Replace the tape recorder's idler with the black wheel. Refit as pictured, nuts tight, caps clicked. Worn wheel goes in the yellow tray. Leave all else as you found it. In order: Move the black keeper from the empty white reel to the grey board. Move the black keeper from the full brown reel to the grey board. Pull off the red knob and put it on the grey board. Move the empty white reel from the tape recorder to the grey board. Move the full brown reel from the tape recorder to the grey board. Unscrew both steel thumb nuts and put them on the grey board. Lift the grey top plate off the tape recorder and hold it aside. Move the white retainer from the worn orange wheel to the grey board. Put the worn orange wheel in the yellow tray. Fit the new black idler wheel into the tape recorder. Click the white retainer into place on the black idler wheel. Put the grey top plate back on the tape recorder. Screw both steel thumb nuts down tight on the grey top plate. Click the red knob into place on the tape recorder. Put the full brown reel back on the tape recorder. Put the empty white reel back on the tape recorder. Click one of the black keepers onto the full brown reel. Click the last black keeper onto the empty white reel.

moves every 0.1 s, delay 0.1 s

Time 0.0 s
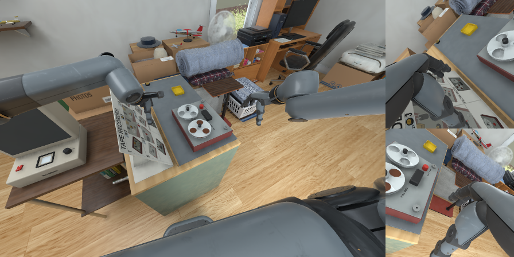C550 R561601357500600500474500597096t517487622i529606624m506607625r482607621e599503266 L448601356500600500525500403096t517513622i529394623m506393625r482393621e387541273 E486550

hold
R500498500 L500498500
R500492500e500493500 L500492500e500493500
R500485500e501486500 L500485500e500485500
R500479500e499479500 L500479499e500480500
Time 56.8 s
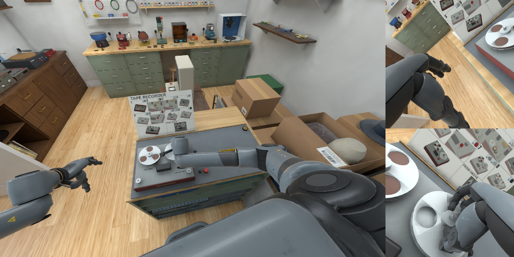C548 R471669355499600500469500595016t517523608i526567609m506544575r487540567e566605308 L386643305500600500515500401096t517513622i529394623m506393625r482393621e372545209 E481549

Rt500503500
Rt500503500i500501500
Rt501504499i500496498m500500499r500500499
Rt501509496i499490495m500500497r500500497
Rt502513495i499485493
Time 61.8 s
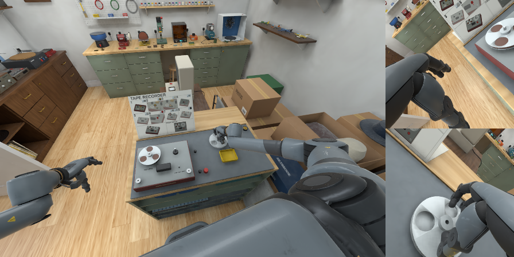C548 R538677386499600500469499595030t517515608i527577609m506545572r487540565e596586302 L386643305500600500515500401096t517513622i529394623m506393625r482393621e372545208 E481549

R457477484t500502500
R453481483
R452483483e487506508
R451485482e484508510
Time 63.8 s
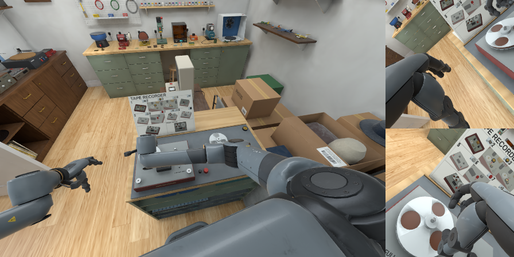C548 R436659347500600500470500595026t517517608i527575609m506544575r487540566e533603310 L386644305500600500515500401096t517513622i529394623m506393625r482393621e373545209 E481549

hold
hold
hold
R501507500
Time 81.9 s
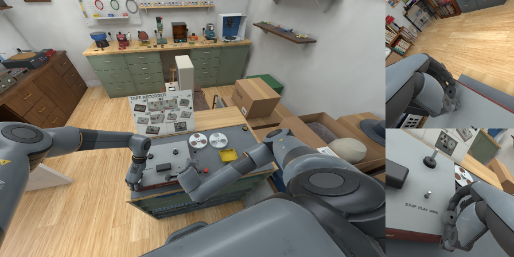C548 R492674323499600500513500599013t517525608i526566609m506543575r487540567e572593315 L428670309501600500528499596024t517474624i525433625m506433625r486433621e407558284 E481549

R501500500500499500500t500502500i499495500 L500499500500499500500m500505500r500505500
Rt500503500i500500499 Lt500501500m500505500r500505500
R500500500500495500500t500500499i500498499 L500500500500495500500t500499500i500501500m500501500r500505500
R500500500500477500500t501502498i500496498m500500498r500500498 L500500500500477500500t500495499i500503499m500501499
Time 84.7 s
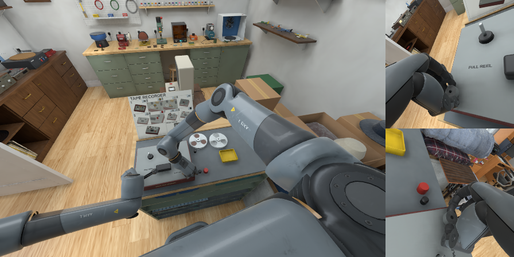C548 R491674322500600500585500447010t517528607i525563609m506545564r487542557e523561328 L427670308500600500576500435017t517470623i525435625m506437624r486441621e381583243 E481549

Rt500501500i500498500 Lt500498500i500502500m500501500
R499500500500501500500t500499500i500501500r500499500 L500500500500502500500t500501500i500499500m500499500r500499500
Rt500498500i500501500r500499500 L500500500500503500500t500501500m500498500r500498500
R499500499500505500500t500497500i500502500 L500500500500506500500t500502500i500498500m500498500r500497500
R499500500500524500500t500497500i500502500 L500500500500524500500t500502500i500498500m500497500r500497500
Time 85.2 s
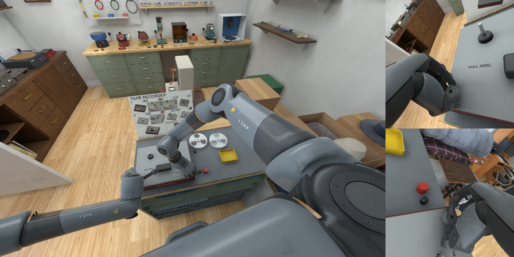C548 R491674322500600500583500444013t517526607i526565609m506545564r487542557e524562329 L427670309500600500573500432021t517472623i525433625m506435624r486440621e380582243 E481549

R499500501500544500500t500495500i500506500m500500502r500500502 L501500501500544500500t500506500i501494500m500494500r499493500e483469486
R499500502500553500500i501507499m500499506r500499505 L501499501500554500500t500507500m500493500r499488500
R500500502500556501500m500500506r500500506e543502505 L501499500500557500500t500505500
R501500502500556501500i500502500m500500506r500499506 L501500499500558499500
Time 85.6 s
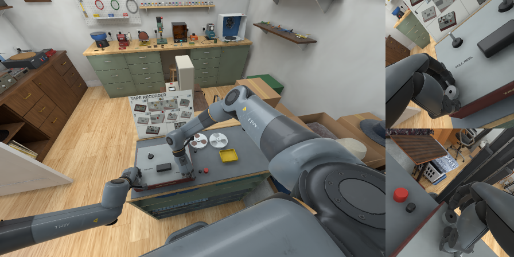C548 R490674322500600500522500403020t517521607i526572609m506544569r487541561e539564331 L427670309499600500508500400034t517478623i526428625m506428625r485429621e374569236 E481549

R501500502500556501500m500500506r500499505 L500500499500558499500
R501500502500556501500 L500499500500557499500
R501499502500557501500r500500502 L500499500499557499500
R501499502500556501500 L500500501499557499500e508491530
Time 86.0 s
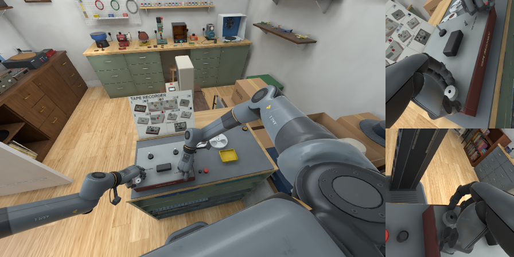C548 R490674324501600500441501419021t517521607i526572609m506544574r487540566e560564331 L428670309499600501430500429035t517479623i526427625m506427625r485427621e374561241 E481549

R502500502500556501500 L500500501499557500500
R502500501500556501500 L500500499499557500500
R502499500500557501500 L500499500499557500500
R502499499501557501500 L500500500499557500500
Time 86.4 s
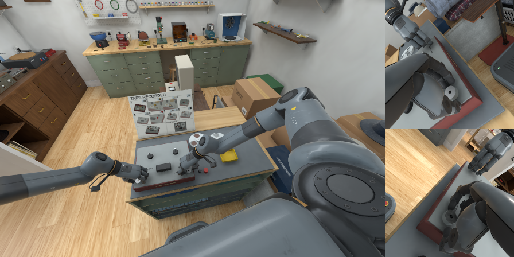C548 R491673324501600499400500492021t517521607i526572609m506544574r487540566e577564325 L428669309500600501400500507035t517479623i526427625m506427625r485427621e380561257 E481549

R503499498501556501500 L500500500499557500500
R503500498501556501500 L500500501499557500500
R502500498501556500500 L501499501499558501500
R502500497501556500500e491535492 L501499501500558501500e535496534
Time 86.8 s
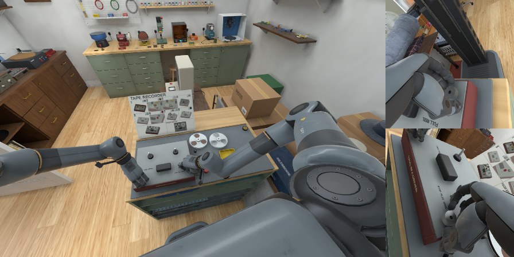C548 R492673325499600499429500571021t517521607i526572609m506544574r487540566e583574319 L428670309501600501440500580035t517479623i526427625m506427625r485427621e393563273 E481549

R501499497501556500500 L501500501500557501500
R500499497501556499500e475542492 L501500500499557501500
R500500495501552499500 L500499500499553501500
R499499496501532499500 L500499500500533501500
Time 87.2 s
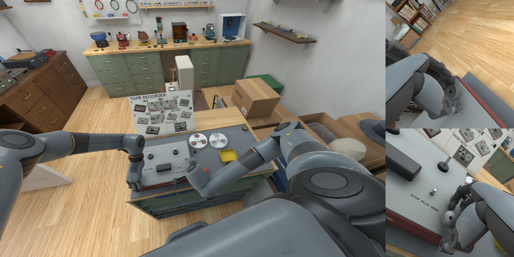C548 R493674324498600499505501600021t517521607i526572609m506544574r487540566e574591315 L428670309501600501519499598035t517479623i526427625m506427625r485427621e405559283 E481549

R499499497501511499500 L500499500500512501500
L500500500
hold
R499500500500500500500
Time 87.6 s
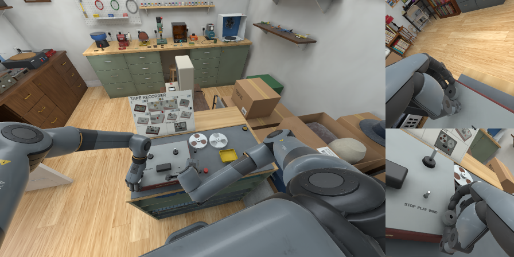C548 R493674323499600500514500599021t517521607i526572609m506544574r487540566e573594314 L428670309501600501530499596035t517479623i526427625m506427625r485427621e407558284 E481549

hold
Rt501505500i500495500 Lt500495500i499506500m500505500r500505500
R500500500500499500500e499497503
Ri499495500 L500500500500499500500t500495500i499506500m500505500r500505500
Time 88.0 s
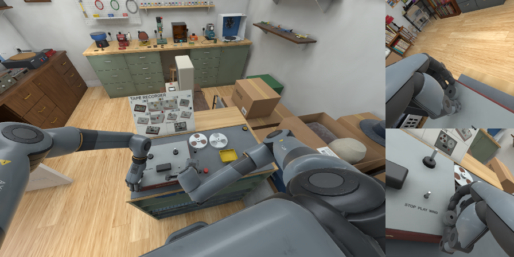C548 R493674323499600500514500599016t517524608i526569609m506544574r487540566e572594315 L428670309501600501530499596028t517476623i525431625m506431625r485430621e407558284 E481549

R500499500500499500500t500502500i499495500 Lt500496500i499506500m500505500r500505500
R500500500500498500500i500495500 L500499500500498500500t500496500i499506500m500505500r500505500
Rt500502500i500495500 Li499506500m500505500r500505500
R500500500500499500500t500499500i500499499 L500500500500499500500t500501500i500501499m500505500r500506500
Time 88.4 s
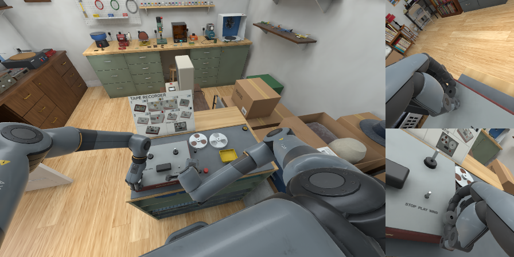C548 R493674323499600500512500599012t517526608i526564610m506544574r487540566e573593315 L428670309501600500527499596020t517473624i525436626m506436625r486436621e407558284 E481549

Rt501502499i500497498m500500498r500500498 L500500500500499500500m500505500r500505500
R500500500500487500500t501504498i500495497m500500497r500500497 L500500500500487500500t500496499i500506498m500500499r501507500
R499500501500467500500t501503499i500496498 L500500500500467500500t501491498i499508499m500500499
R499500502500452500500t500504499i500495498m500500497r500500497e522463510 L500500500500452500500t501489497i499509498m500502498
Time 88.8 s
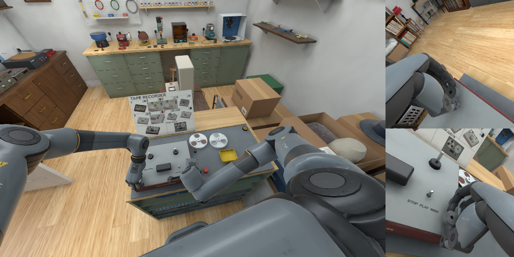C548 R492674324499600500488500599010t518527607i525563608m506544572r487540564e576588316 L428670309500600500503500600019t516473623i525437625m506437625r487443621e403560282 E481549

R499499502500446500500i500495499m500500497r500500497 L500500500500446499500t502489498m500504499e473507479
R499499502499444500500t500505499m500500497 L500500500500445499500i499509498
R499499502499443500500i500495498m500500497r500500497 L500500500501445500500t502489498i499508498
R499499501499443501500t500505498m500500497e500470509 L499500500501444500500
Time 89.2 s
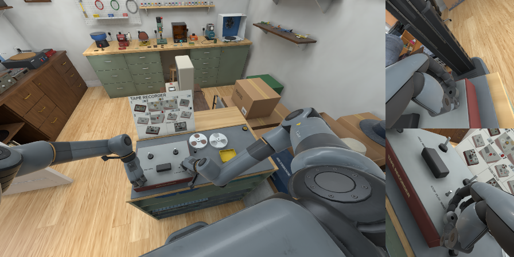C548 R491674324500600500418500558010t518527608i525562609m506544568r487540561e583572320 L428670309500600500428500569018t516472624i525438625m506438625r487444621e391563271 E481549

R498500501499443501500m500500497r500501497 L499501500501444499500
R498500501499443500500m500500497 L499501499501444499500
R498499501499443500500 L499500499501444500500
R498499500499444500500m500501498r500501499 L500501499500444500500
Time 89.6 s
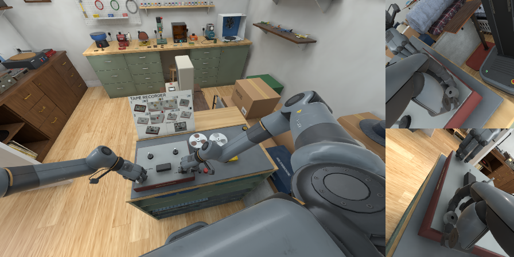C548 R491674324500600500403500475009t517528607i525563609m506544565r487541558e575563326 L427670309500600500401500490018t516472624i525438625m506437625r487444621e378561253 E481549

R498499500499444500500 L500501499501445500500
R498500499500443500500 L500500499501445500500
R498500499500443499500 L500500499501444500500
R498499499500443499500 L500500499501444500500
